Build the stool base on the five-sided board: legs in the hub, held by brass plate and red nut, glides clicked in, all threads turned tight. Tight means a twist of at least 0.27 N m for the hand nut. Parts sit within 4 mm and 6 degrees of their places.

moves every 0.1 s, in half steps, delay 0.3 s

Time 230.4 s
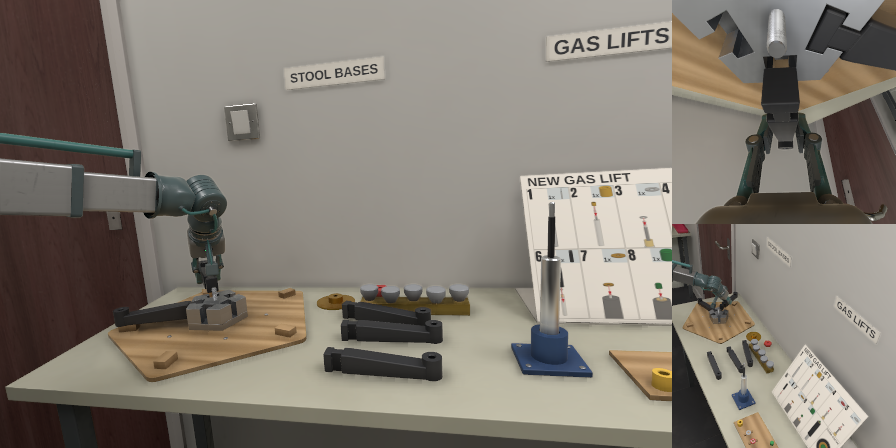C510 R422566478477582552408500460027e418515431

R502538500
R500536500
R500530500
R500518500
R500508500
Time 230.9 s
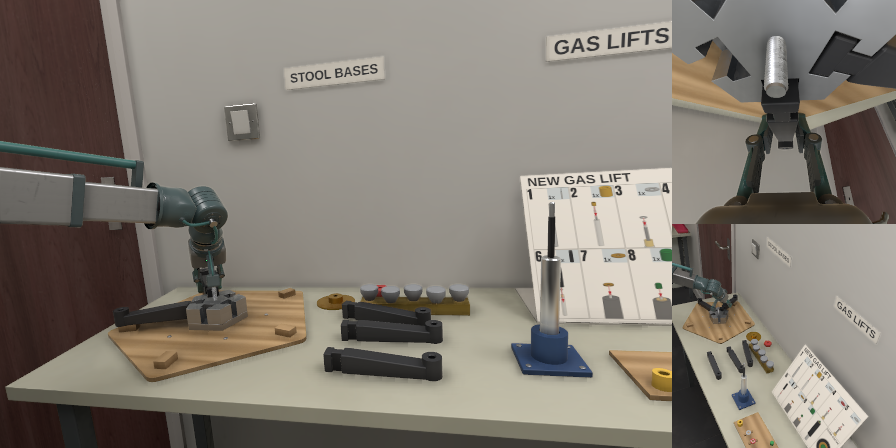C510 R422572478477582553408500460027e418520430

hold
hold
R500502500500500500514
hold
hold
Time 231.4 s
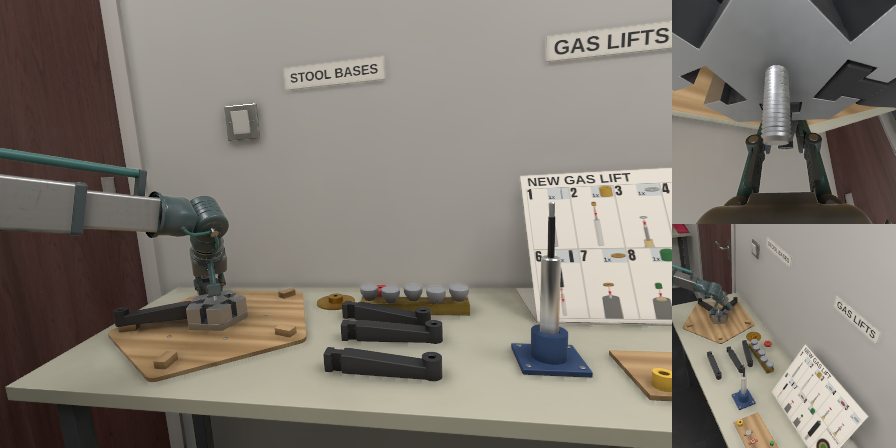C510 R422576478477582552408500460027e418524431

hold
hold
hold
R500474500
R506448497500498500500
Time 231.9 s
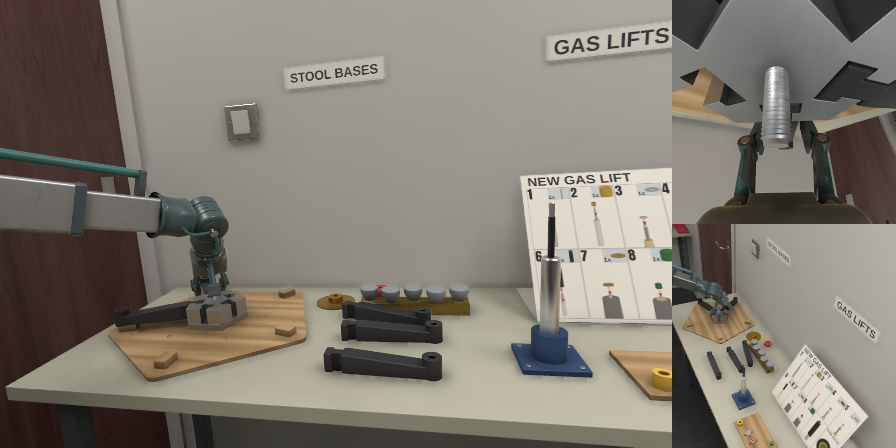C510 R422577478477582552408500460041e418524431

R532428488495492497500
R567426475491486494500
R601444464484480493500
R626466456482476491500
R639486451480474490500
R645498450479472488500
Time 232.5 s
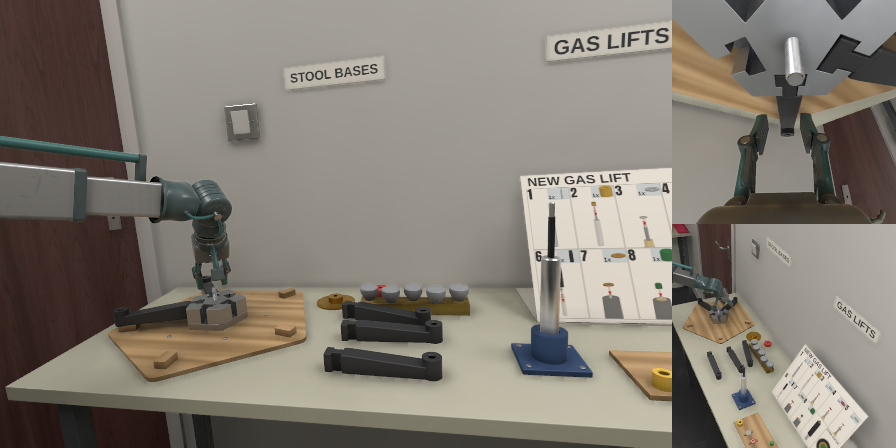C510 R426567476477583550410501457041e422515431

R645504450479472486500
R647508450481472485500
R645510450481472485500
R647510448483472485500
R647510448482472483500
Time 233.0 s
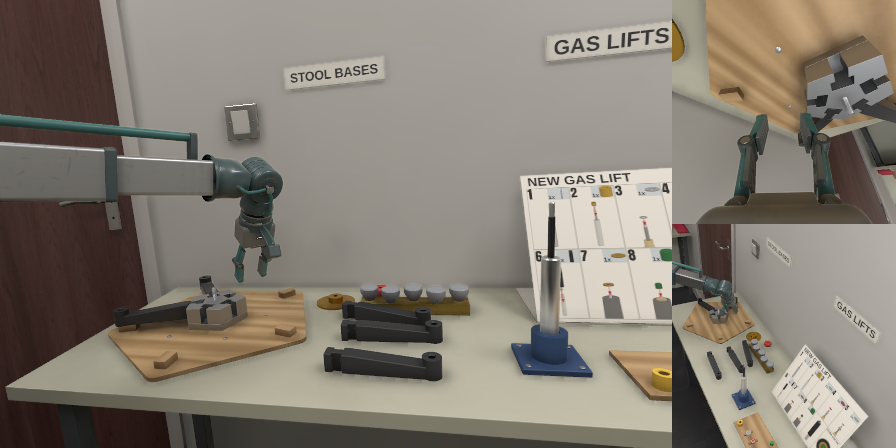C510 R452564467476591534419500442041e447509432

R647508448482472483500
R647508450482472481500
R647508450484472481500
R647510450484472481500
R647512450486472480500
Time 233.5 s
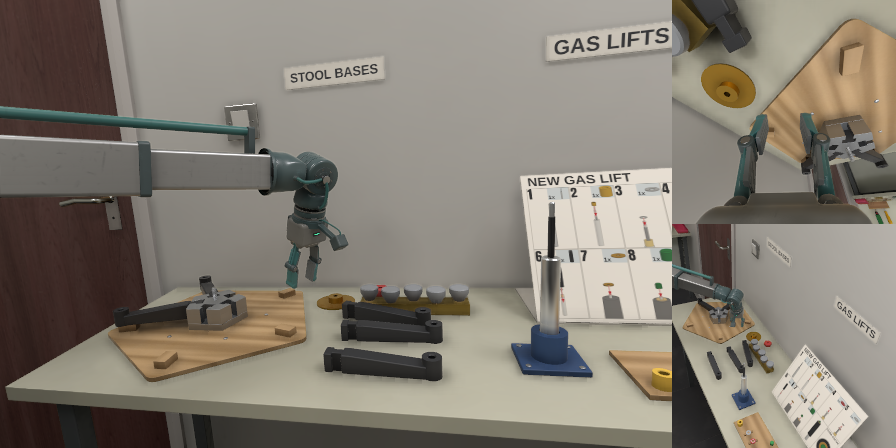C510 R481565457481596519431500427041e472508432

R647516450486472478500
R643518450488474480500
R622524458490476481500
R598526467493482485500
R559522479
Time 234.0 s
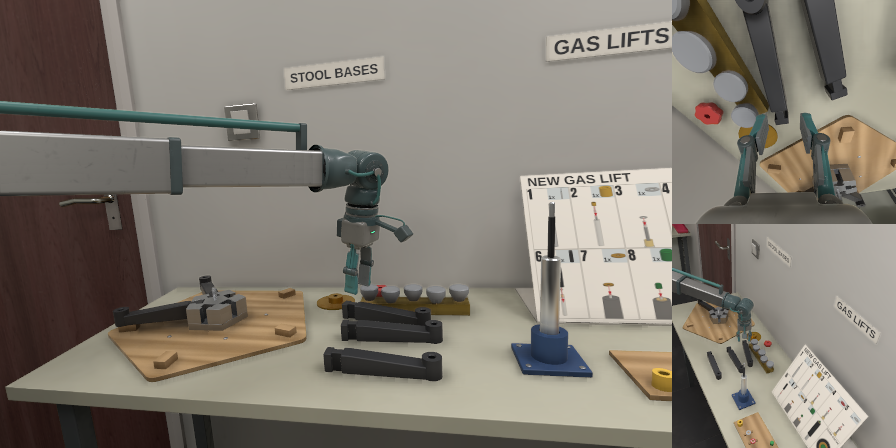C510 R511568447491599506447500415041e494509431

R531512490497494494500
hold
hold
hold
hold
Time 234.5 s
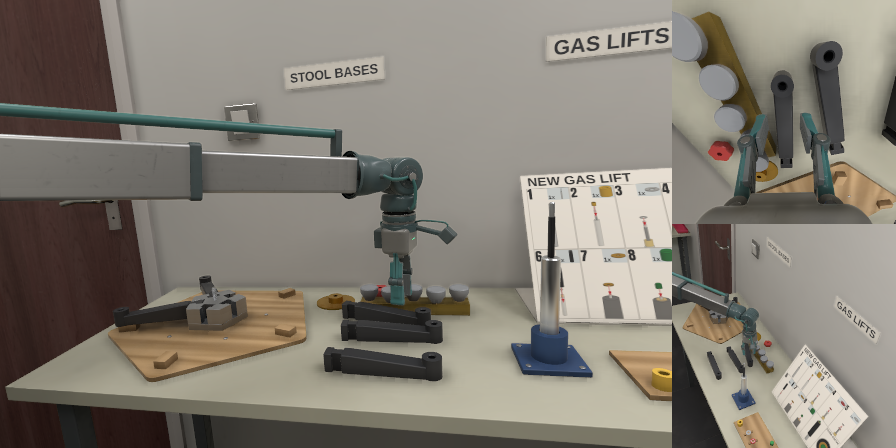C510 R529572440499600501457500410041e507512429

hold
R500518500
R500534500
R500550500
R500554500
R498546500
R498534500
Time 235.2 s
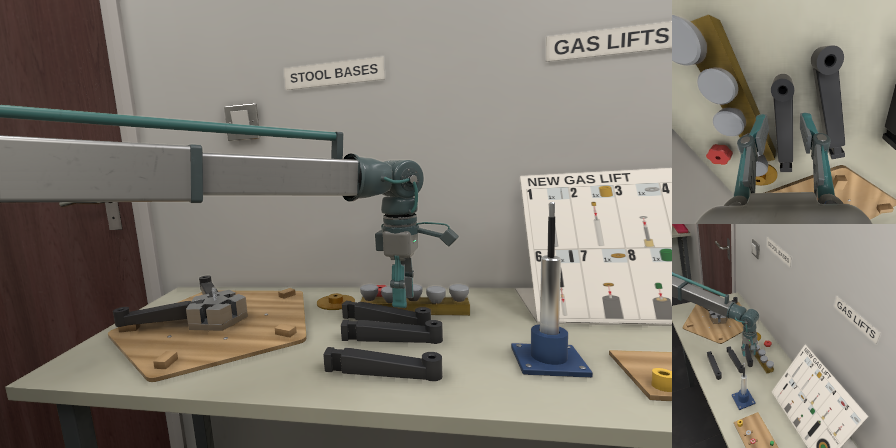C510 R529574440500600500458500409041e507514429

hold
hold
hold
R500502500500500500460
hold
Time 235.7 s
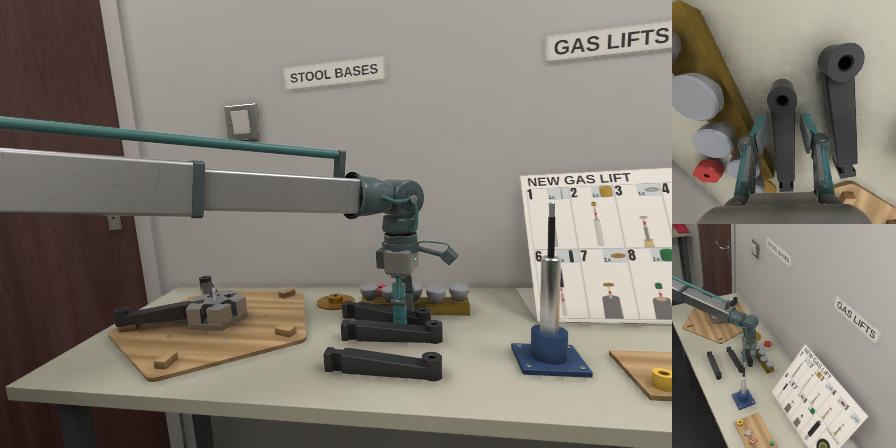C510 R529582440500600500458500409042e507521429

hold
hold
hold
hold
hold
hold
